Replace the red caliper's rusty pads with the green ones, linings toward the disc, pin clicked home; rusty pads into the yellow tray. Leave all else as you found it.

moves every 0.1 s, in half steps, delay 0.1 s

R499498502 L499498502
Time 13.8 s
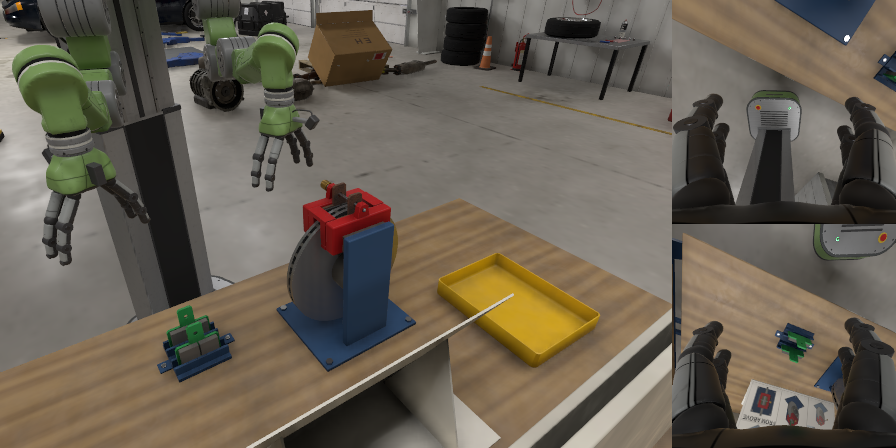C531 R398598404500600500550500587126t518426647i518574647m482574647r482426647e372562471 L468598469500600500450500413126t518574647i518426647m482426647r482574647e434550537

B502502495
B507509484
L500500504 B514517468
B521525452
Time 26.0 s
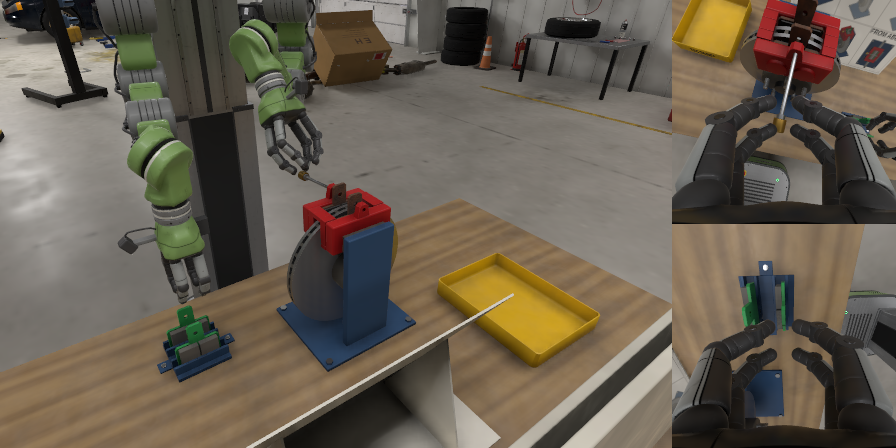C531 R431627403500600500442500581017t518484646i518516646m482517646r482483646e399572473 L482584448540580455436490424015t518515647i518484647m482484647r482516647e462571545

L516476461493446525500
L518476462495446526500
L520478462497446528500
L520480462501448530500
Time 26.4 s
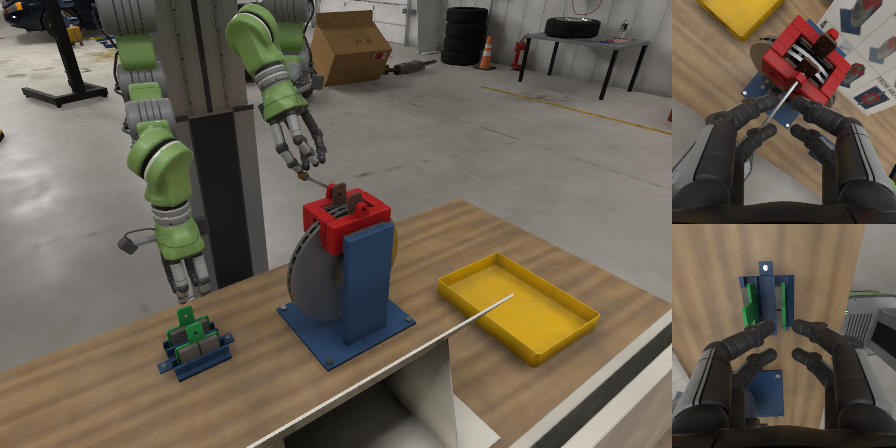C531 R431627402500600500442500581017t518484646i518516646m482517646r482483646e399572473 L486579439540586469474478406015t518515646i518484647m482484647r482516647e462563529

L522484462501450530500
L524488462503452532500
L524492462504452535500
L526496462504452535500
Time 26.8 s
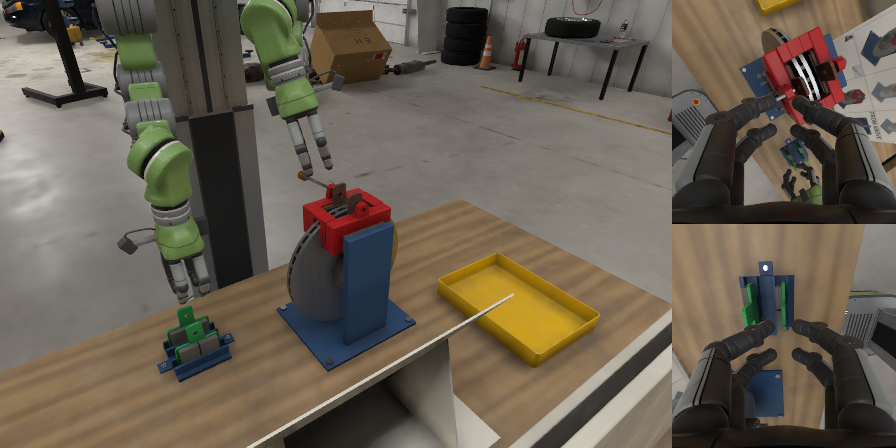C531 R431627402500600500442500581017t518484646i518516646m482517646r482483646e399572473 L490577431528595484516480403015t518515646i518484647m482484647r482516647e466552513

L528502465507454533500
L525504468507460531500
L521506474507466527500
L516506484506476521500
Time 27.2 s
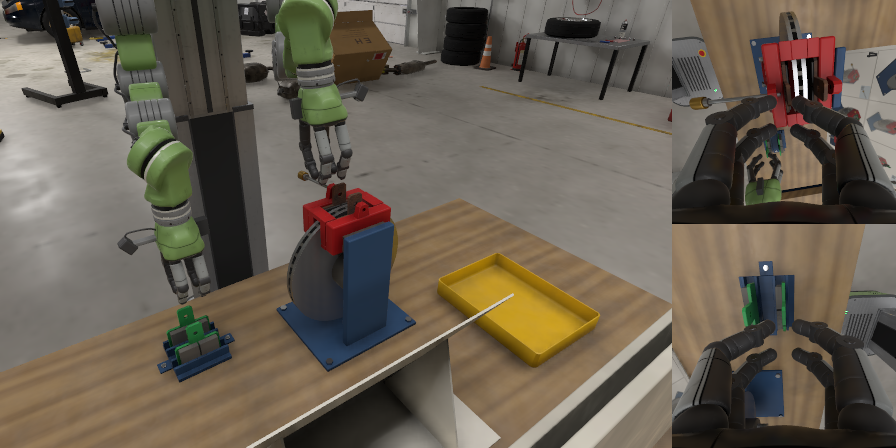C531 R431627402500600500442500581017t518484646i518516646m482517646r482483646e399572473 L495578423508600497549493413015t518515646i518484647m482484647r482516647e475542499

L511504491503484512500
L504502496501492506500
hold
L500498504
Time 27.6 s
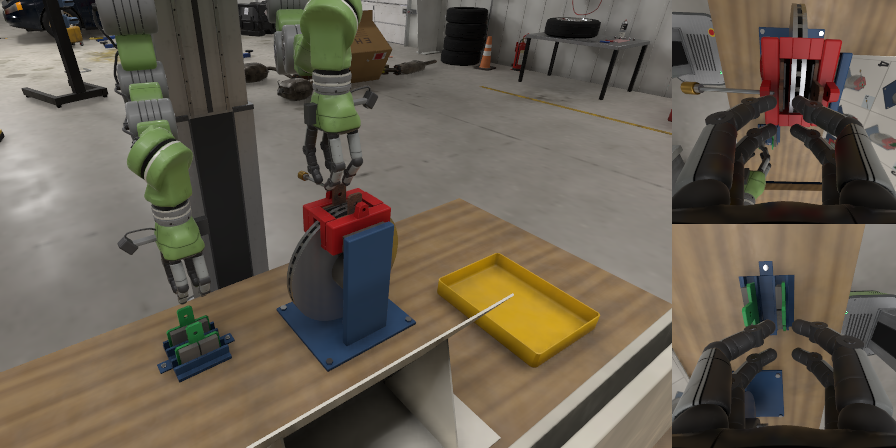C531 R431627402500600500442500581017t518484646i518516646m482517646r482483646e399572473 L496579421500600501559501419015t518515646i518484647m482484647r482516647e480538494

hold
hold
hold
R502510502i500499500m500499500r500501500 L502508504
R502520504t500505498i500492497m500492497r500508497 L502516504498502500500
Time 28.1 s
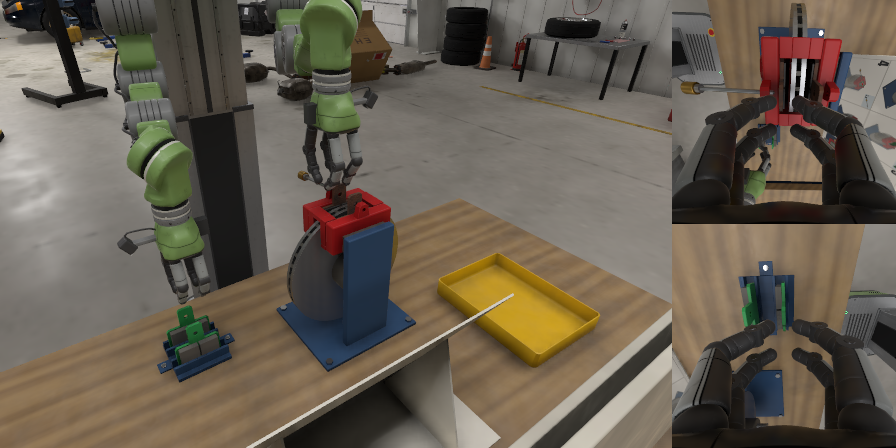C531 R431627402500600500442500581017t518484646i518516646m482517646r482483646e399572473 L497579421500600500558500419015t518515646i518484647m482484647r482516647e480538494

R502528504t500501500i500498500m500498500r500502500 L502518504
R502530504t500506498i500492497m500492497r500508497 L500514504t500498500i500503500m500503500r500497500
R500530504t500499502i500502502m500502502r500498502 L502514502t500495500i500505500m500505500r500495500
R500524504t500502502i500499502m500499502r500501502 L502514500i500505500m500505500r500495500
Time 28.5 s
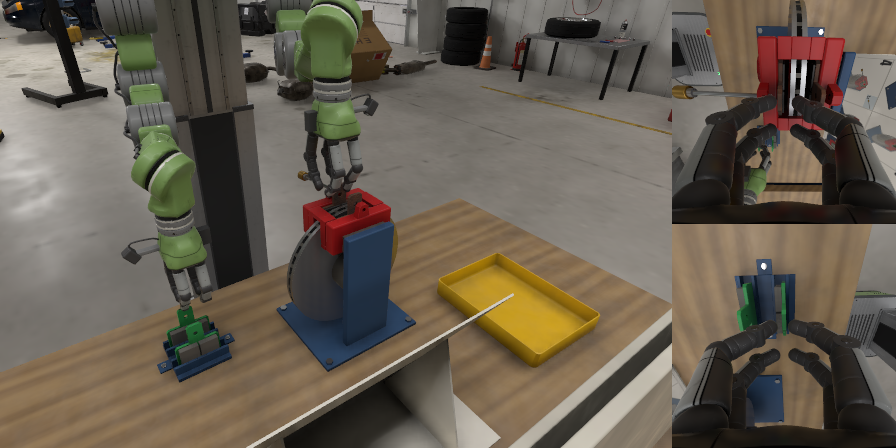C531 R432633403500600500442500581009t518487645i518512645m482512645r482488645e399574473 L497582421500600499558499418014t518515646i518485647m482485647r482515647e480541494

R500514502t500502501i500499502m500499502r500501502 L502508500t500495500i500505500m500506500r500494500
Rt500505500i500496501m500496501r500504501 Lt500495500i500505500m500506500r500494500
Rt500506500i500495500m500495500r500505500 Lt500495500i500505500m500506500r500494500
Rt500505500i500494500m500494500r500506500 Lt500496498i500507497m500507497r500493497
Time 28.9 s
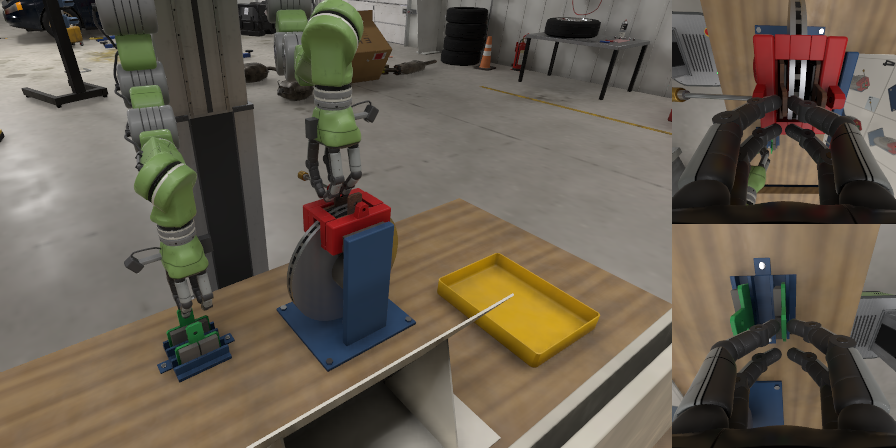C531 R432636403500600500442500581004t518490647i518510647m482510647r482490647e399576473 L497585420500600500558500418003t518509647i518490647m482491647r482509647e480542494

Rt500505497i500491496m500492496r500508496 Lt500486492i500523488m500521488r500479488
R502498504t500515491i500475486m500478487r500522487 Lt500477485i500535476m500533477r500467477
Rt500525484i500464474m500466476r500534476 Lt500474483i500538473m500536473r500464473
Rt500527483i500462473m500465474r500535474 Lt500474484
